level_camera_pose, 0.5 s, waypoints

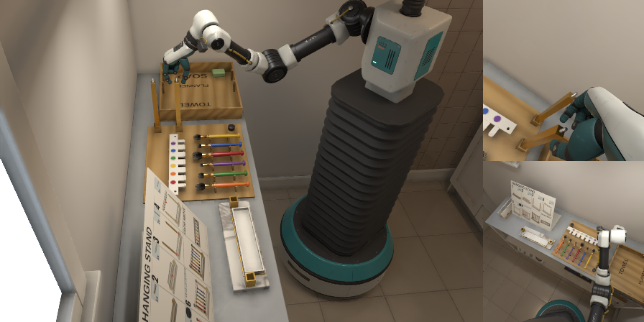R -181 787 1249, 0 100 0, -99 0 -12, 17, tips 15 24 125, 15 69 125, 6 43 74, -10 40 66, -22 39 59. Base. Camera 1016, 4 68 73, 100 -6 0
R455697562500600500401500488017t500500500i500500500m500500500r500500500l500500500 B500500500

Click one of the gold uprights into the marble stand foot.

R455700562500600500401500488017t500501500i499501500
